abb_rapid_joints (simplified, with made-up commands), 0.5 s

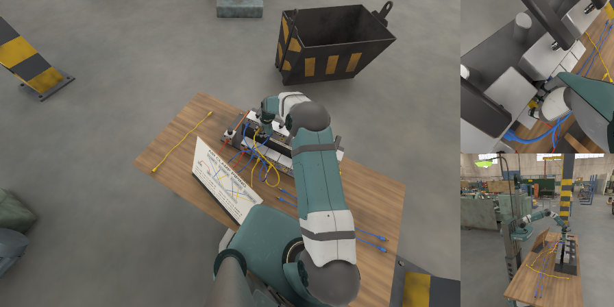R joints -37 66 70 47 124, 538 385 999, -6 57 -82, 1 -82 -58, 8, tips 12 35 124, 21 59 126, 3 57 126. Torso joints 880. Base. Head 34 63. Camera -11 207 1811, 38 25 -89, 55 -83 0
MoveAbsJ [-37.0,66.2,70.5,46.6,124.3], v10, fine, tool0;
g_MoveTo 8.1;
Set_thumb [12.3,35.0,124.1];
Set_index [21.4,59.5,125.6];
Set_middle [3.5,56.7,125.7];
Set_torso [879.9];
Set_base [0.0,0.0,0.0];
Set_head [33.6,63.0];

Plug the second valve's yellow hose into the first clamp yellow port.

MoveAbsJ [-36.6,67.3,67.3,47.9,124.1], v30, fine, tool0;
g_MoveTo 0.0;
Set_thumb [18.1,58.1,115.4];
Set_index [20.3,43.3,119.5];
Set_middle [4.4,48.1,121.7];
Set_base [0.2,0.0,0.0];
Set_head [33.5,63.0];
